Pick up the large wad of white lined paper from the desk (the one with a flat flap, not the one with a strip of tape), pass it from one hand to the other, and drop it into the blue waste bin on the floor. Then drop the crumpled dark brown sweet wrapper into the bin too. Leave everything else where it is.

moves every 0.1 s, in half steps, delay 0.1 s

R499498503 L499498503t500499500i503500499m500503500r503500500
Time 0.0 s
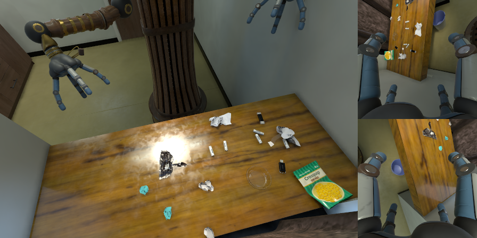C556 R385640379544577453432494427195t500390679i609500679m500609679r391500679e417599493 L601607450472573438414510551195t500610679i610500679m500390679r390500679e548594557

Lt500495501i513500494m500508502r508500502
Lt500476507i514500493m500516504r516500504
Lt500475507i513500493m500516504r516500504
Lt500480504i511500493m500517503r517500503
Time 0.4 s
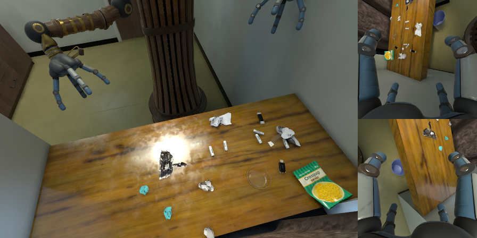C556 R385640379544577453432494427195t500390679i609500679m500609679r391500679e417599493 L601607450472573438414510551166t500590685i623500672m500404682r404500682e548594557

Lt500490501i511500493m500517503r517500503
Lt500494500i511500493m500517502r517500502
R501500502 Lt500493499i510500492m500516501r517500501
Lt500493499i507500494m500511500r517500500
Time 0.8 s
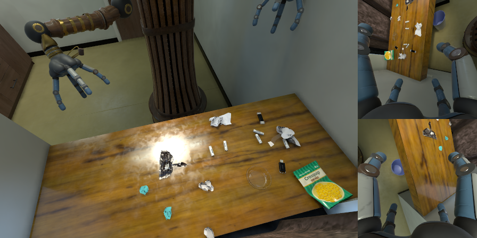C556 R385640379544577453432494427195t500390679i609500679m500609679r391500679e417599493 L601607450472573438414510551133t500577686i636500664m500425685r425500685e548594557

Lt500493499m500508499r516500499
Lt500492499m500506499r516500499
Lt500493498m500506498r516500498
Lt500493498m500506498r516500497
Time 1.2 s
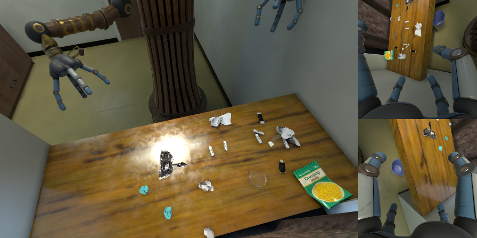C556 R385640379544577453432494427195t500390679i609500679m500609679r391500679e417599493 L601607450472573438414510551114t500567684i639500661m500434684r445500684e548594557

Lt500493497m500505498r516500496
Lt500492497m500505498r516500496
Lt500492497m500505498r515500495
L500498504m500505498r515500495
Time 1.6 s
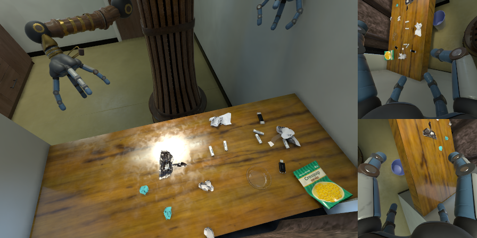C556 R385640379544577453432494427195t500390679i609500679m500609679r391500679e417599493 L601607450472573438414510551097t500558680i639500661m500441681r464500679e548594557

Lm500504498r514500494
Lr514500493
Lr514500493
Lm500501500r513500492
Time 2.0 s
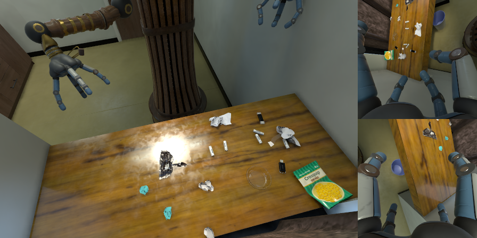C556 R385640379544577453432494427195t500390679i609500679m500609679r391500679e417599493 L601607450472573438414510551091t500555679i639500661m500445679r481500671e548594557

Rt500499498m500499499r501500499 Lr513500492
Rt500516505m500484505r516500505 Lr512500491
Rt500525508m500484505r516500505 Lr512500491
Rt500525507m500484504r516500504 Lr511500490
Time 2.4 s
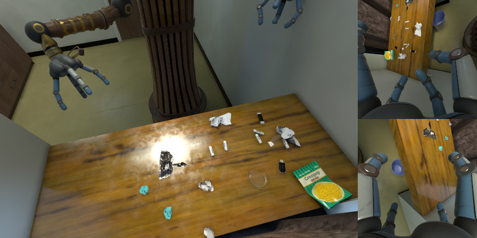C556 R385640379544577453432494427174t500404683i609500679m500598682r402500682e417599493 L601607450472573438414510551090t500555679i639500661m500445679r497500660e548594557

Rt500526504m500483503r517500503 Lr511500490
Rt500519502m500483503r517500503 Lr510500490
Rt500515501m500483502r517500502 Lr510500489
Rt500510499m500483501r517500501 Lr509500489
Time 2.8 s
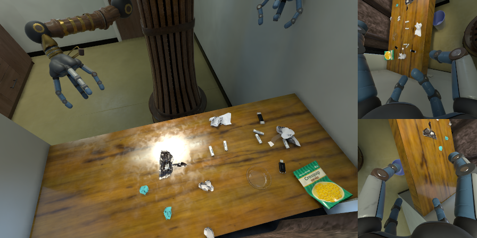C556 R385640379544577453432494427127t500432688i609500679m500579686r421500686e417599493 L601607450472573438414510551090t500555679i639500661m500445679r510500648e548594557

Rt500507499m500483500r517500500 Lr508500489
Rt500506498m500484499r517500499 Lr508500488
Rt500507498m500488499r516500499 Lr507500488
Rt500508497m500491498r516500498 Lr507500488
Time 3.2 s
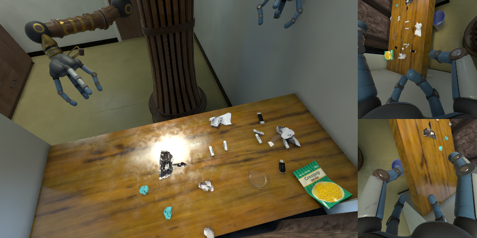C556 R385640379544577453432494427098t500441685i609500679m500559685r442500685e417599493 L601607450472573438414510551090t500555679i639500661m500445679r520500634e548594557

Rt500509496m500494498r516500497 Lr506500488
Rt500509496m500495498r516500497 Lr505500488
Rt500508496m500495498r516500496 Lr503500490
R499498503m500495498r515500495 Lr501500493
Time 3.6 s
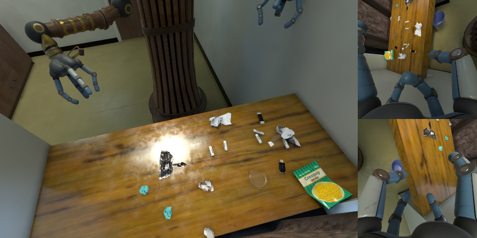C556 R385640379544577453432494427080t500453681i609500679m500552683r461500682e417599493 L601607450472573438414510551090t500555679i639500661m500445679r526500619e548594557

Rm500495498r515500495 Lr500500494
R497498503m500496498r515500494
Rm500496497r514500493
R499498503m500497498r514500493
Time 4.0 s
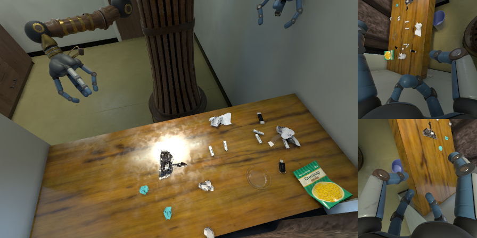C556 R385640379544577453432494427072t500455679i609500679m500546680r480500675e417599493 L601607450472573438414510551090t500555679i639500661m500445679r526500614e548594557

R501498502r514500492
R513486495504502498500r513500492 L492498492500502500500
R534468483508504494500r513500491 L482494477498504501500
R551452472511506491500r512500491 L471490462499506503500
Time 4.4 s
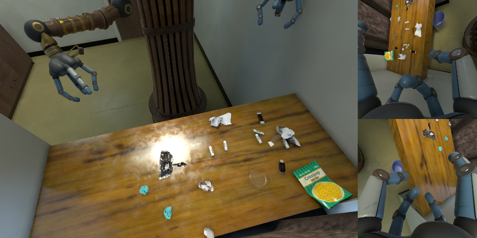C556 R388636378545577455431498428070t500455679i609500679m500545679r496500665e417599492 L599606448471573438415510552090t500555679i639500661m500445679r526500614e548595556

R564440467515508489500r512500490 L465486452501508502500
R570436464519510488500r511500490 L461484445501510502500
R571434463519510488500r511500489 L461484443499510503500
R570432464518508486500r510500489 L459484444499510503500
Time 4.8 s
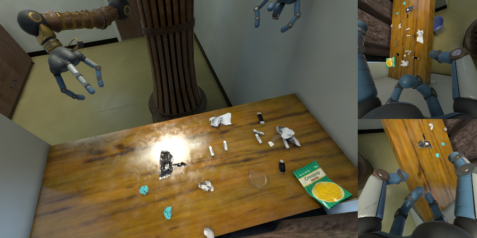C556 R403623370548579462426513434070t500455679i609500679m500545679r510500653e415599485 L591603435465572441419508558090t500555679i639500661m500445679r526500614e550597544

R570432464518508486500r509500488 L457484444499510503500
R570434464518510486500r509500488 L457484444499510503500
R571434463516510487500r508500488 L459486444499510503500
R571432463517510489500r507500488 L458484442501510502500
